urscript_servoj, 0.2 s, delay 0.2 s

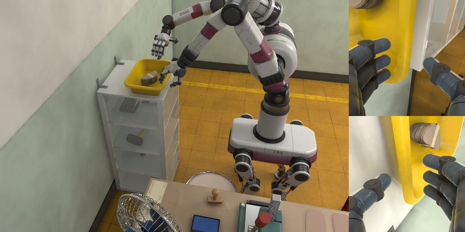R joints 123 21 37 53 14 -58 -100, 758 -104 965, 12 79 -60, 0 60 80, 41, tips 0 -30 144, 23 28 146, 0 29 146, -23 30 146. L joints 165 2 11 117 -91 -6 95, 630 164 963, 55 -8 -83, -84 0 -55, 42, tips 0 31 145, 23 -29 147, 0 -29 147, -23 -29 147. Torso joints 140. Camera 256 1546 1882, 19 -75 -63, -97 -23 -2
servoj([2.1504, 0.3614, 0.6469, 0.9328, 0.2418, -1.0177, -1.7446]) # right
rq_move(172) # right
set_thumb([0.000, -0.030, 0.144]) # right
set_index([0.023, 0.028, 0.146]) # right
set_middle([0.000, 0.029, 0.146]) # right
set_ring([-0.023, 0.030, 0.146]) # right
servoj([2.8735, 0.0278, 0.1986, 2.0499, -1.5927, -0.1111, 1.6610]) # left
rq_move(171) # left
set_thumb([0.000, 0.031, 0.145]) # left
set_index([0.023, -0.029, 0.147]) # left
set_middle([0.000, -0.029, 0.147]) # left
set_ring([-0.023, -0.029, 0.147]) # left
set_torso([0.140])

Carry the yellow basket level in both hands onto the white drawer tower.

servoj([2.3772, 0.5212, 0.5890, 1.2567, 0.2036, -0.9505, -1.7264]) # right
rq_move(170) # right
set_thumb([0.000, -0.031, 0.144]) # right
set_index([0.023, 0.029, 0.146]) # right
set_middle([0.000, 0.030, 0.146]) # right
servoj([2.9753, 0.4733, 0.4950, 2.2458, -1.5696, -0.5877, 1.4791]) # left
set_ring([-0.023, -0.029, 0.146]) # left
